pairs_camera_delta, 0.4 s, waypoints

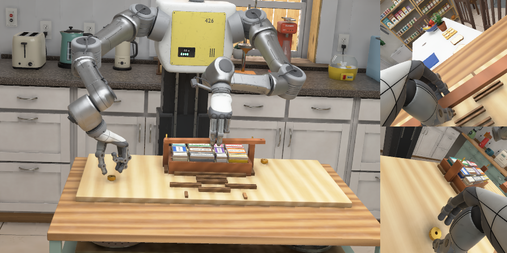R -249 134 1905, -5 96 27, 80 -12 58, 36, tips 14 25 134, 26 77 135, 7 77 135, -11 43 71. L 80 42 1902, -5 97 26, -7 -26 96, 19, tips 16 -32 134, 26 -68 136, 7 -68 135, -12 -47 60. Base. Camera 715, 5 -96 -27

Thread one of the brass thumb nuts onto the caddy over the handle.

R: position x=+0 y=+0 z=-1 rotation rx=-0.1 ry=+0.0 rz=+0.0 grip=+1 thumb thumb_x=+0 thumb_y=+1 thumb_z=+0 index index_x=+0 index_y=+0 index_z=+0 middle middle_x=+0 middle_y=-1 middle_z=+0 ring ring_x=+0 ring_y=+0 ring_z=+1 | L: position x=-8 y=-26 z=+97 rotation rx=+0.8 ry=+0.2 rz=-0.1 grip=-14 thumb thumb_x=+0 thumb_y=-17 thumb_z=-5 index index_x=-1 index_y=+9 index_z=-3 middle middle_x=+0 middle_y=+9 middle_z=-3 ring ring_x=+0 ring_y=+0 ring_z=+0 | base forward=+0 left=+0 turn_left=+0.0
